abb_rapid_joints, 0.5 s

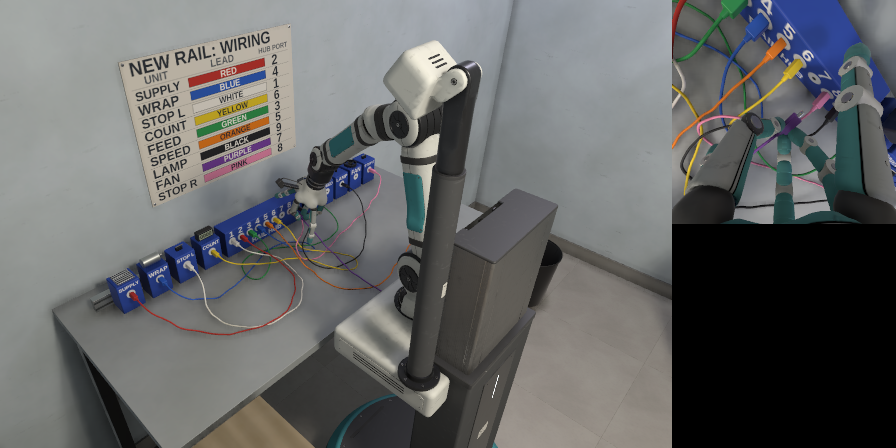R joints 10 8 122 13 28 78, 571 -66 91, 38 4 -92, -13 -99 -9, 8, tips 0 -12 146, 98 -32 141, 8 11 146, -7 10 146, -89 -29 145. Torso joints 543. Base. Camera -408 812 969, 57 -60 -57, -72 -69 1
MoveAbsJ [10.4,7.8,122.5,12.7,28.4,78.0], vmax, fine, tool0;
g_MoveTo 8.4;
Set_thumb [0.0,-11.7,146.1];
Set_index [97.8,-31.9,141.4];
Set_middle [7.7,10.6,146.4];
Set_ring [-6.6,9.8,145.9];
Set_little [-89.3,-28.9,144.6];
Set_torso [543.3];
Set_base [0.0,0.0,0.0];

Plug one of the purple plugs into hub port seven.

MoveAbsJ [8.7,13.2,119.2,11.8,25.3,80.5], vmax, fine, tool0;
g_MoveTo 0.0;
Set_thumb [0.0,-5.7,143.1];
Set_index [99.7,-32.6,139.4];
Set_middle [3.7,5.6,143.4];
Set_ring [-3.6,5.8,143.9];
Set_little [-88.3,-28.9,145.6];
Set_base [-0.1,0.0,0.0];
